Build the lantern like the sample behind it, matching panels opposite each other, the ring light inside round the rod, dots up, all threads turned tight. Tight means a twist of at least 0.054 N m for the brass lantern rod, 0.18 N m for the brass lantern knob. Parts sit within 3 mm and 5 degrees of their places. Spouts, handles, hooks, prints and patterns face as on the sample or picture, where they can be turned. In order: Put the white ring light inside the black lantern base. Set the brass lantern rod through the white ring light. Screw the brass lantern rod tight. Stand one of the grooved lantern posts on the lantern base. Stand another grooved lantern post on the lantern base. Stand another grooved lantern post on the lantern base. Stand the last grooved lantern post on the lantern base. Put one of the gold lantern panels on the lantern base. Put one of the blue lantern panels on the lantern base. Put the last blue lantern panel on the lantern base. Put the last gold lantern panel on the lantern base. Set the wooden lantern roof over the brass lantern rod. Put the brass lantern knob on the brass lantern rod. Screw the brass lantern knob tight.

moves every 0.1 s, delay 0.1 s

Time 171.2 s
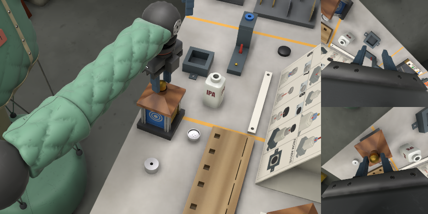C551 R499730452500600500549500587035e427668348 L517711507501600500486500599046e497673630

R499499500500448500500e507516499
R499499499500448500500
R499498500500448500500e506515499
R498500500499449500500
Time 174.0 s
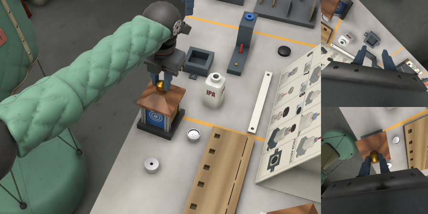C551 R499730452500600500581500442024e423653353 L517711506501600500486500599046e497673630

R498500500500551500500e500484511
R498500500500553500500
R498500500500551500500e500482512
R498500500500552500500
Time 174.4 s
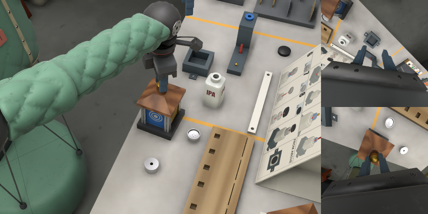C551 R499730452500600500507500400024e420642358 L517711507501600500486500599046e497673630

R498500500500552500500
R498500500500553500500e499481516
R498500500500552500500
R498500500500551500500e499479519
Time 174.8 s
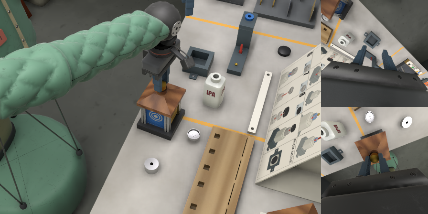C551 R499730452500600500434500425024e418632364 L517711506501600500486500599046e497673630

R498500500500551500500
R498500500500551500500
R498500499500551500500e499478524
R498500499500536500500
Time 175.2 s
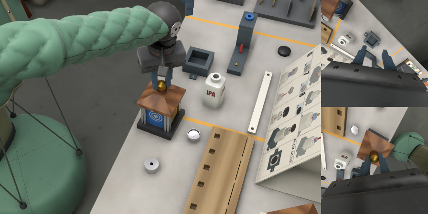C551 R499730452500600500400500493024e415621373 L517711507501600500486500599046e498673630

R498500500500516500500
hold
hold
R499499499500500500500
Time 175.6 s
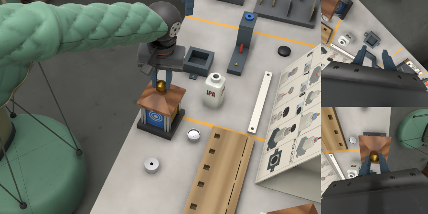C551 R499730452500600500401500517024e414618376 L517711506501600500486500599046e498673630

hold
hold
hold
hold
R498499500500496500510
